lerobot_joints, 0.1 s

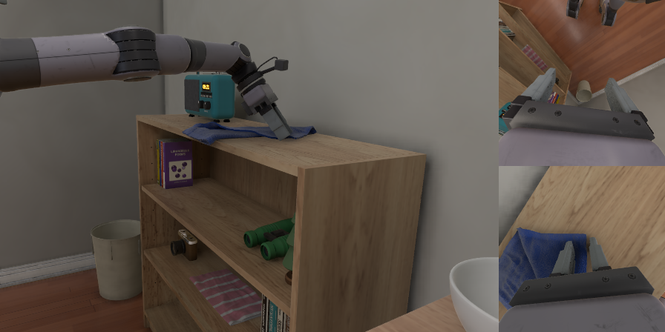R joints 107 62 -111 45 -114 78 76, 476 -736 919, 4 -59 -81, -100 1 -6, 30. L joints 156 -14 -123 44 -13 111 -128, 338 -44 1206, 0 0 -100, 0 100 0, 94. Torso joints 259. Camera -438 -872 1037, 95 23 -21, 24 -97 3
{"right_j1.pos": 107.1, "right_j2.pos": 62.1, "right_j3.pos": -111.2, "right_j4.pos": 45.2, "right_j5.pos": -114.0, "right_j6.pos": 78.2, "right_j7.pos": 76.4, "right_grip.pos": 32, "left_j1.pos": 156.1, "left_j2.pos": -14.4, "left_j3.pos": -123.0, "left_j4.pos": 43.8, "left_j5.pos": -13.3, "left_j6.pos": 110.8, "left_j7.pos": -127.5, "left_grip.pos": 100, "t1.pos": 258.5}

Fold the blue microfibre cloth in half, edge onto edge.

{"right_j1.pos": 106.0, "right_j2.pos": 60.0, "right_j3.pos": -110.9, "right_j4.pos": 41.5, "right_j5.pos": -112.8, "right_j6.pos": 78.0, "right_j7.pos": 74.7, "right_grip.pos": 0, "left_j1.pos": 156.0, "left_j2.pos": -14.5, "left_j3.pos": -123.1, "left_j4.pos": 43.5, "left_j5.pos": -13.3, "left_j6.pos": 110.9, "left_j7.pos": -127.5, "left_grip.pos": 100, "t1.pos": 258.4}
